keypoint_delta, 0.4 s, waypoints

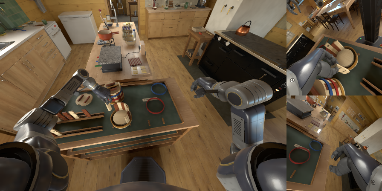R 270 383 321, 0 98 21, 1 -21 98, 23, tips 15 28 124, 24 66 125, 7 66 125, -10 40 66, -22 39 59. L -268 582 397, 0 100 -1, -95 0 30, 5, tips 15 -37 124, 24 -55 126, 6 -57 125, -10 -43 56, -22 -42 51. Base. Head 0 52. Camera 771, 0 78 62, 100 0 0

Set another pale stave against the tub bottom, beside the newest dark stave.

R500500500t500500500i500500500m500500500r500501499l500500500 L511518502506500502493500495t502488496i499507498m500506497r500500500l501500500 B500500500
